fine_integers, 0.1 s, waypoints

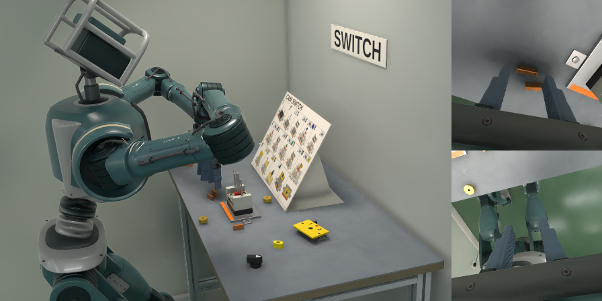R 276 -120 1022, -17 -1 -99, 0 -100 1, 33. L 371 205 847, 0 1 -100, 19 -98 -1, 45. Base. Camera 29 -1456 1586, 21 91 -35, 97 -25 -7
27642,-11996,102239,31246,1,-2677,3336,37144,20514,84743,-31203,-2958,-39,4549,0,0,0

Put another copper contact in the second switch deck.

27679,-12003,102217,31244,4,-2676,3336,37109,20500,84529,-31207,-2961,-56,4550,21,6,1
